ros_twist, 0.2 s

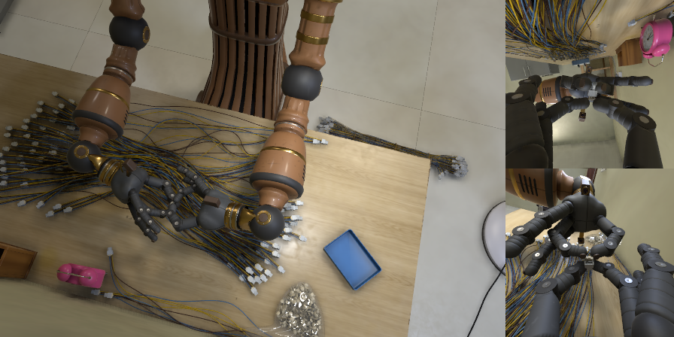R 644 16 139, 23 96 -17, 91 -15 38, 5, tips 0 -13 145, 23 78 145, 0 9 146, -23 78 145. L 635 21 158, 0 -97 -26, 97 -7 25, 4, tips 0 13 130, 23 -78 145, 0 -8 131, -23 -78 145. Camera 790 251 1056, -30 -7 -95, -26 97 1

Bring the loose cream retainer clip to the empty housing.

right_twist: {linear: {x: 0.000, y: 0.000, z: 0.000}, angular: {x: 0.00, y: 0.00, z: 0.00}}
right_gripper: {position: 0.000}
right_thumb: {thumb_x: 0.000, thumb_y: 0.000, thumb_z: 0.000}
right_index: {index_x: 0.000, index_y: 0.000, index_z: 0.000}
right_middle: {middle_x: 0.000, middle_y: 0.000, middle_z: 0.000}
right_ring: {ring_x: 0.000, ring_y: 0.000, ring_z: 0.000}
left_twist: {linear: {x: -0.001, y: 0.004, z: -0.002}, angular: {x: 0.08, y: 0.28, z: -0.27}}
left_gripper: {position: 0.000}
left_thumb: {thumb_x: 0.000, thumb_y: 0.000, thumb_z: 0.000}
left_index: {index_x: 0.000, index_y: 0.000, index_z: 0.000}
left_middle: {middle_x: 0.000, middle_y: 0.000, middle_z: 0.000}
left_ring: {ring_x: 0.000, ring_y: 0.000, ring_z: 0.000}
